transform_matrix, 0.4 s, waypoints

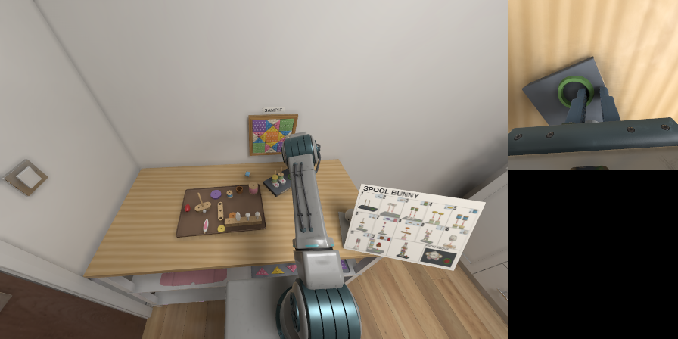R 694 -134 799, 1 0 -100, -97 -24 -1, 20. Base. Camera 6 144 1562, 71 -5 -70, -7 -100 0
matrix: 0.243 -0.970 0.007 0.694 -0.970 -0.243 -0.001 -0.134 0.003 -0.007 -1.000 0.799; gripper: 0.020
base: 0.000 0.000 0.000

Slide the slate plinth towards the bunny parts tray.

matrix: 0.150 -0.989 -0.011 0.665 -0.989 -0.150 -0.007 -0.140 0.005 0.012 -1.000 0.799; gripper: 0.018
